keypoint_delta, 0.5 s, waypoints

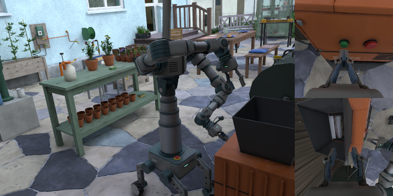R 415 392 1180, 34 90 -28, -70 44 56, 45. L 422 773 1288, 68 49 -55, -63 0 -78, 0. Base. Camera 1408, -3 33 94, 100 9 0

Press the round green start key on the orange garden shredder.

R500500500 L509500495 B500500500
